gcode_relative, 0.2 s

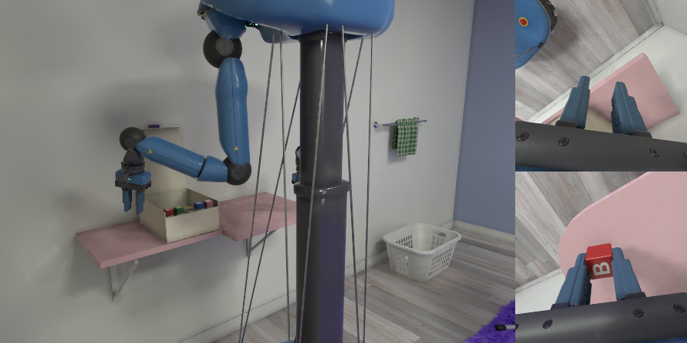R 331 -368 69, 5 -2 -100, 32 95 -1, 29. L 264 456 211, 19 0 -98, 75 64 15, 30. Base. Camera -844 839 556, 76 -61 -21, -63 -78 -1

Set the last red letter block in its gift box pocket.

T1 G91 G1 X6.9 Y10.4 Z11.0 A0.2 B0.0 C2.6 S19.1
